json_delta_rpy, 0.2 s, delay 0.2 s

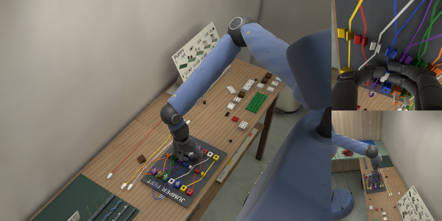R 632 -264 21, 0 -30 -96, 90 42 -13, 3, tips 0 -13 159, 15 11 159, -15 15 161. Base. Camera -81 654 1445, 49 -52 -69, -73 -68 -1

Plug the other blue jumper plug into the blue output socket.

{"arm": {"position": {"x": -8.6, "y": -1.8, "z": 0.0}, "rotation": {"roll": 0.3, "pitch": -0.2, "yaw": -3.7}, "grip": 0.01, "middle": {"middle_x": 0.0, "middle_y": -1.1, "middle_z": 0.0}}}
